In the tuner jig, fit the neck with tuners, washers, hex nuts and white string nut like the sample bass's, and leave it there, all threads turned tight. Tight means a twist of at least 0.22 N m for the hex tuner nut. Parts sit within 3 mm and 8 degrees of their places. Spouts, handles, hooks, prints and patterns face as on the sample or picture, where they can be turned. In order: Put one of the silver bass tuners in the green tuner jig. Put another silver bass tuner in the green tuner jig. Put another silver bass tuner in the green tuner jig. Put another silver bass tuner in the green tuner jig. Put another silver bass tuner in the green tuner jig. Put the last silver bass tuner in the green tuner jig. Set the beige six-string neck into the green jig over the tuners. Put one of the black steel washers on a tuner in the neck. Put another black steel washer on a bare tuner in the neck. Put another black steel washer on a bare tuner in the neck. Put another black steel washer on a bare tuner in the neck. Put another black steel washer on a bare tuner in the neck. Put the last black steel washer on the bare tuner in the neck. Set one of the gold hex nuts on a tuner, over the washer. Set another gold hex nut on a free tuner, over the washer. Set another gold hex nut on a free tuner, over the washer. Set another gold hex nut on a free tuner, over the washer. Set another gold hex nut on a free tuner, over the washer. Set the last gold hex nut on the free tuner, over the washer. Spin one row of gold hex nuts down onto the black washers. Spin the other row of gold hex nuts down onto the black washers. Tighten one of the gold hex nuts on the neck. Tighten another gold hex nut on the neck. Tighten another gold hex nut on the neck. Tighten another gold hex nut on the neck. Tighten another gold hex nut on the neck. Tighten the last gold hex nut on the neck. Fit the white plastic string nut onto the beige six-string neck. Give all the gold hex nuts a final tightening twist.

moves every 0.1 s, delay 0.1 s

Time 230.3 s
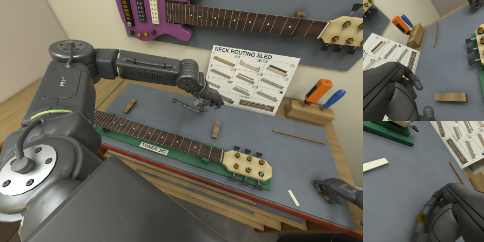C552 R633650282500600500468500595006t515525590i515550592m505536558r492534552l483533547e622568200 L529608348500600500404500471018t514482591i514439592m506463562r491466556l482468550e432551337 E533552

R464469508500498500500
R445468513500496500500m500501498r500501498
R432469516500495500500
R425471518500495500500
R422471519500495501500r499501499l500501499e503490517
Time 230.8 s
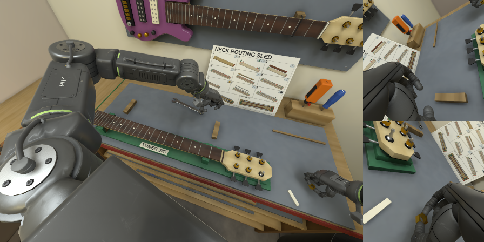C552 R615639286501600500464500593006t515525590i515550592m505537555r492535549l482533545e623562198 L529608348500600500404500471018t514482591i514439592m506463562r491466556l482468550e432551337 E533552

R421471519500495501500e503491524
R422472518500495501500
R425475517500495500500
R432480515500496500500
R452491511501497501500
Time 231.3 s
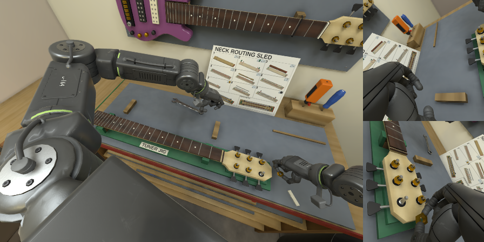C552 R584628293501600500458501591006t515525590i515550592m505537555r491535548l482534544e624559207 L529608348500600500404500471018t514482591i514439592m506463562r491466556l482468550e433551337 E533552

R473502505
R490506501
hold
R500502499500500500500
hold
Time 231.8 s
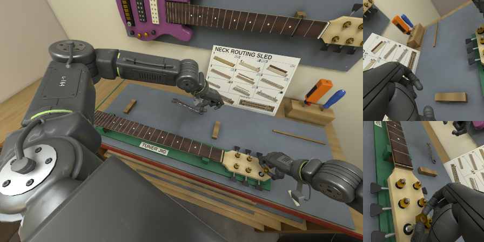C552 R575628295500600500456500590006t515525590i515550592m505537555r491535548l482534544e623562214 L529608348501600500404500471018t514482591i514439592m506463562r491466556l482468550e433551336 E533552

hold
hold
R502505499500500501500
R504510499
R504514499
R502513499
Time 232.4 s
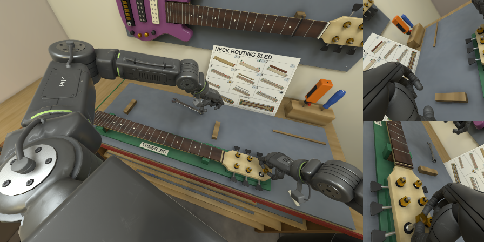C552 R576630296500600500456500590006t515525590i515550592m505537555r491535548l482534544e623562214 L529608348501600500404500471018t514482591i514439592m506463562r491466556l482468550e433551336 E533552

R500511499
R499510499
R499509499
R499509499
R499508499
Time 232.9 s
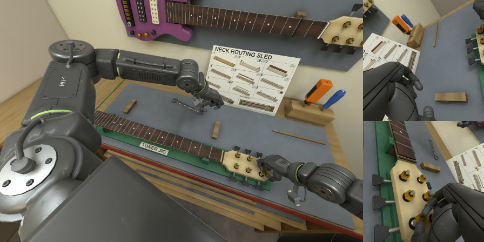C552 R576635296499600500456500590006t515525590i515550592m505537555r491535548l482534544e623565215 L529608348501600500404500471018t514482591i514439592m506463562r491466556l482468550e433551336 E533552

R500507499
hold
hold
hold
R499500499
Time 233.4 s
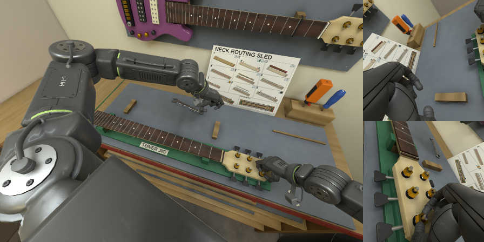C552 R576637296499600500456500590006t515525590i515550592m505537555r491535548l482534544e622566215 L529608348501600500404500471018t514482591i514439592m506463562r491466556l482468550e433551336 E533552

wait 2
Rt499501500i500497499
R499500499t500501500i500499500
Rt500499500i500501500
Rt500498499i500502499
R499495499t500497500i500502500
R499489499t500497500i500503500e502492500
